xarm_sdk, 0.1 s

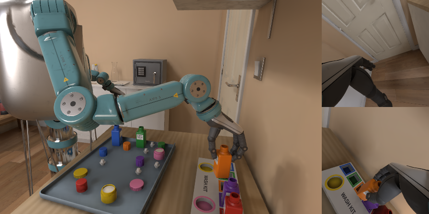R 466 -538 138, -1 1 -100, 93 -36 -1, 33, tips 15 22 124, 21 69 125, 4 70 125. L 336 369 44, 0 0 -100, -100 0 0, 96, tips 15 12 123, 21 -106 124, 4 -106 125. Base. Camera 111 -915 419, 37 89 -28, 93 -38 2
right.set_servo_cartesian([465.8, -538.2, 138.3, -179.5, -0.3, 68.6])
right.set_gripper_position(289)
right.move_thumb(15.0, 21.9, 124.2)
right.move_index(21.0, 69.1, 125.4)
right.move_middle(4.1, 70.0, 125.1)
left.set_servo_cartesian([335.7, 368.5, 43.6, 180.0, 0.1, -90.0])
left.set_gripper_position(850)
left.move_thumb(15.2, 11.9, 123.1)
left.move_index(21.2, -105.6, 124.2)
left.move_middle(4.1, -106.2, 125.3)
base.move(0.0, 0.0, 0.0)

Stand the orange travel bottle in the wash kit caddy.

right.set_servo_cartesian([485.8, -548.6, 116.3, -180.0, 0.1, 56.1])
right.set_gripper_position(158)
right.move_thumb(17.1, 42.5, 119.3)
right.move_index(20.4, 55.4, 121.5)
right.move_middle(4.4, 63.4, 123.2)
base.move(0.1, -0.1, 0.0)
